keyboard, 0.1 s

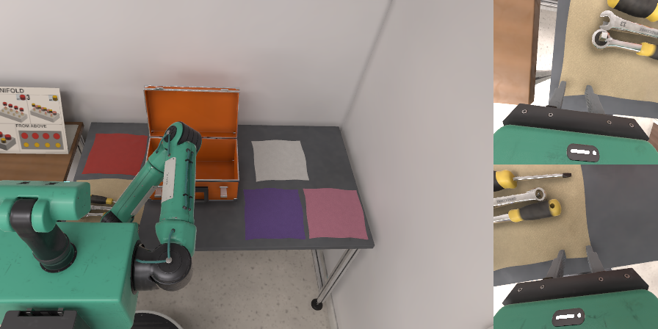R -366 1301 696, -2 95 31, 100 1 3, 41. L -594 1306 687, 0 95 30, 100 0 2, 39. Base. Camera 1329, 6 77 64, 100 -8 0

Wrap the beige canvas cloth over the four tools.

R> f2 s1 L> f2
